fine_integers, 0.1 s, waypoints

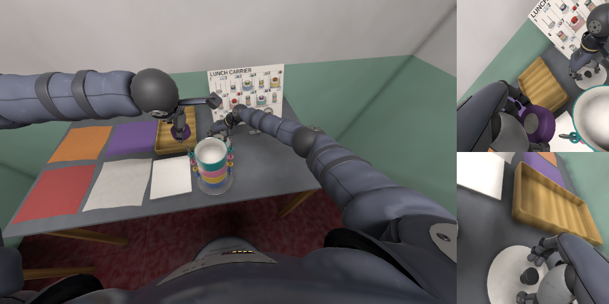R 652 -38 32, 0 0 -100, 41 91 0, 48, tips 15 16 125, 23 78 125, 6 78 125, -10 40 65, -21 39 59. L 470 86 312, 0 13 -99, -100 0 0, 35, tips 15 -13 124, 15 -81 125, 6 -44 66, -10 -42 59, -22 -41 54. Base. Head -9 54. Camera 122 -10 658, 58 -9 -81, -15 -99 0
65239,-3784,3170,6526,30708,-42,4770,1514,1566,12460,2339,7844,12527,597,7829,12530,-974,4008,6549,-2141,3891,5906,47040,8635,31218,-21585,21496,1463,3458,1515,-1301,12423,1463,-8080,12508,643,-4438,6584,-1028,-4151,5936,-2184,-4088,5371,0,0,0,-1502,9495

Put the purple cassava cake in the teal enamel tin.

65272,-3845,3148,6790,30660,-58,4984,1517,1383,12431,2433,7946,12503,601,7802,12541,-985,3959,6576,-2061,3856,5925,45751,2000,30423,-21424,21650,1467,2007,1573,-1835,12455,1556,-7549,12559,645,-4446,6586,-948,-4095,5989,-2142,-4058,5459,-4,0,13,-1497,9475
